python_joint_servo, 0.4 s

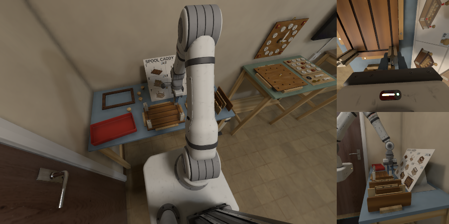R joints 8 35 116 -1 29 -97, 528 -67 67, 0 -1 -100, 100 1 0, 24. Torso joints 538. Base. Camera -7 132 738, 54 -15 -83, -26 -97 0
arm.servo_j([0.138, 0.607, 2.026, -0.015, 0.506, -1.701])
arm.gripper.move(0.024)
torso.move(0.538)
base.move(0.000, 0.000, 0.000)

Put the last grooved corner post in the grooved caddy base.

arm.servo_j([0.137, 0.611, 2.028, -0.016, 0.501, -1.700])
arm.gripper.move(0.040)
